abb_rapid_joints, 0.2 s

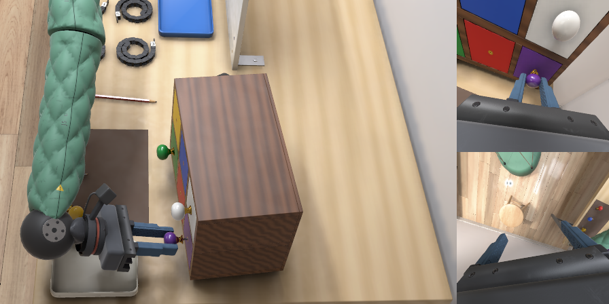R joints 107 27 -85 122 -71 93 -84, 541 48 400, 0 0 -100, 0 100 0, 110. L joints 80 39 -105 78 17 -94 -54, 981 459 71, 45 84 -31, 89 -41 17, 29. Torso joints 677. Camera 1497 42 1222, -42 43 -80, 61 79 10
T_ROB_R: MoveAbsJ [107.1,26.8,-84.7,121.9,-70.7,92.9,-83.8], vmax, fine, tool0;
T_ROB_R: g_MoveTo 110.0;
T_ROB_L: MoveAbsJ [79.6,39.0,-104.6,77.7,17.5,-94.2,-53.9], vmax, fine, tool0;
T_ROB_L: g_MoveTo 28.6;
Set_torso [677.2];

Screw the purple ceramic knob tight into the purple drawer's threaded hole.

T_ROB_R: MoveAbsJ [107.0,26.8,-84.7,121.9,-70.7,92.8,-83.8], vmax, fine, tool0;
T_ROB_L: MoveAbsJ [84.0,37.8,-112.0,77.7,21.9,-92.6,-79.9], vmax, fine, tool0;
T_ROB_L: g_MoveTo 25.2;
Set_torso [678.2];
